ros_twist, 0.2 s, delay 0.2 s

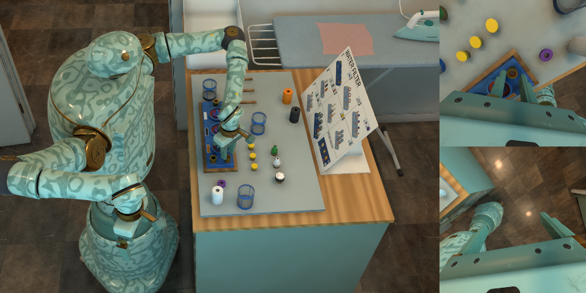R 306 -456 1232, 0 0 -100, 0 -100 0, 110. L 415 100 966, 0 0 -100, -50 -86 0, 29. Base. Camera 673 -1069 2427, -15 62 -77, 96 27 3

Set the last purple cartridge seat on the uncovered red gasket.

right_twist: {linear: {x: 0.000, y: 0.000, z: 0.000}, angular: {x: 0.00, y: 0.00, z: 0.00}}
right_gripper: {position: 0.110}
left_twist: {linear: {x: 0.013, y: -0.175, z: -0.052}, angular: {x: 0.00, y: 0.00, z: -0.47}}
left_gripper: {position: 0.045}
cmd_vel: {linear: {x: 0.000, y: 0.000}, angular: {z: 0.00}}
